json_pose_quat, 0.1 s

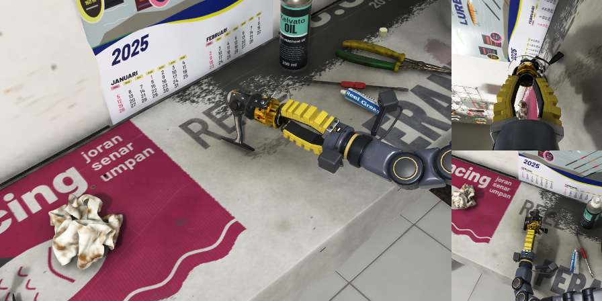R 512 154 66, 48 -88 -1, -10 -4 -99, 22. Camera 785 619 564, -23 -66 -72, -92 39 -6
{"arm": {"position": [0.512, 0.154, 0.066], "rotation": [0.137, -0.216, 0.678, -0.690], "gripper": 0.022}}

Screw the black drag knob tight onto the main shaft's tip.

{"arm": {"rotation": [0.139, -0.216, 0.677, -0.690], "gripper": 0.020}}
